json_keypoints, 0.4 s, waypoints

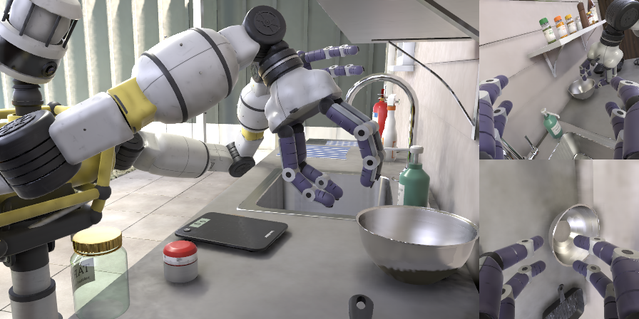R 925 134 161, 55 6 -83, 83 9 56, 59, tips 29 -42 235, 29 42 235, -29 42 235, -29 -42 234. L 709 471 350, 83 -55 -7, -52 -75 -40, 202, tips 29 117 235, 29 -117 234, -29 -117 234, -29 117 234. Camera 1206 -643 372, -55 81 -20, 83 56 -1
{"right": {"points": [858.5, 127.4, 260.5, 892.3, 130.7, 138.8, 957.4, 138.0, 182.7], "thumb": [29.5, -42.5, 234.9], "index": [29.5, 42.0, 234.5], "middle": [-29.5, 42.0, 234.5], "ring": [-29.5, -42.4, 234.3]}, "left": {"points": [608.8, 536.8, 358.1, 650.8, 388.0, 305.4, 767.2, 554.6, 394.0], "thumb": [29.5, 116.9, 234.5], "index": [29.5, -116.9, 234.5], "middle": [-29.5, -116.9, 234.5], "ring": [-29.5, 116.9, 234.5]}}

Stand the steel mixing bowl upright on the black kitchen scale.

{"right": {"points": [861.8, 128.9, 248.9, 898.7, 133.2, 129.4, 957.7, 139.7, 169.2], "thumb": [29.5, -40.5, 234.9], "index": [29.5, 40.0, 234.5], "middle": [-29.5, 40.0, 234.5], "ring": [-29.5, -41.5, 234.3]}, "left": {"points": [608.9, 537.1, 357.8, 650.9, 388.3, 305.2, 767.2, 555.0, 393.7]}}
